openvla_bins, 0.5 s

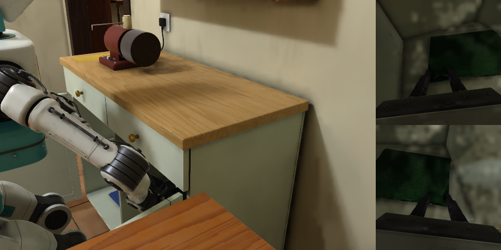R 14 362 1157, 63 58 52, 34 40 -85, 52. L -73 267 1367, 70 48 53, 39 37 -84, 51. Camera 1226, 1 -91 -41

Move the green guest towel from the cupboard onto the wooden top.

125 125 135 128 128 129 65 130 131 121 128 135 131 65
